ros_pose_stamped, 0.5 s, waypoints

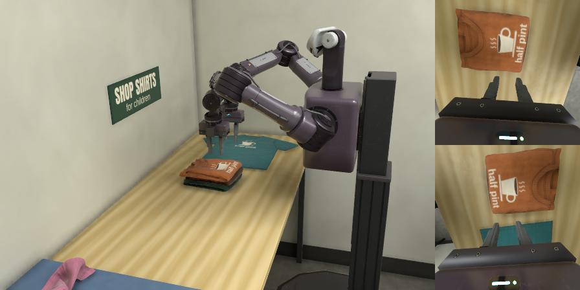R 476 -92 948, -1 7 -100, 100 1 0, 36. L 475 77 951, 0 -7 -100, -100 -1 0, 36. Base. Camera -122 1487 1539, 36 -87 -35, -93 -37 -4
right_pose: {position: {x: 0.4760, y: -0.0916, z: 0.9481}, orientation: {x: -0.703, y: -0.711, z: -0.023, w: 0.026}}
right_gripper: {position: 0.0361}
left_pose: {position: {x: 0.4748, y: 0.0773, z: 0.9510}, orientation: {x: 0.709, y: -0.705, z: 0.022, w: 0.024}}
left_gripper: {position: 0.0358}
base: {forward: 0.0000, left: 0.0000, turn_left: 0.000}

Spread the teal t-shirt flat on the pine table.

right_pose: {position: {x: 0.4756, y: -0.0904, z: 0.9481}, orientation: {x: -0.703, y: -0.711, z: -0.023, w: 0.026}}
left_pose: {position: {x: 0.4745, y: 0.0786, z: 0.9508}, orientation: {x: 0.709, y: -0.704, z: 0.023, w: 0.024}}
base: {forward: 0.0087, left: -0.0101, turn_left: -0.089}
